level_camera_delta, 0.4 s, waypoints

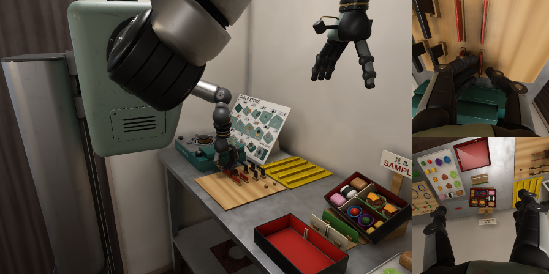R 335 98 671, 0 100 0, -34 0 94, 126, tips 0 -75 145, 23 74 147, 0 74 147, -23 74 147. L 77 528 1059, 8 99 6, -88 10 -46, 15, tips 0 19 145, 23 -14 146, 0 -14 146, -23 -14 146. Base. Camera 1432, -1 34 94, 100 3 0

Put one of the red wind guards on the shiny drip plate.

R500500500i500500500m500500500r500500500 L503518503499500499499t500498500i500499500m500499500r500499500 B500500500
